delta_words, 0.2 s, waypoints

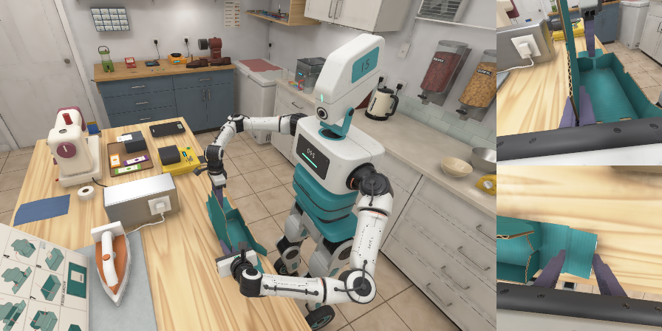R -108 840 852, 3 100 -7, -39 7 92, 58. L -62 814 604, -37 42 83, 92 1 40, 2. Base. Camera 874, 2 59 80, 100 -4 0

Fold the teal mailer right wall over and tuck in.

R right 14 up 33 near 31 tipnear 9 tipright 4 close 1 L left 1 down 1 away 4 tipaway 0 close 2 B500500500
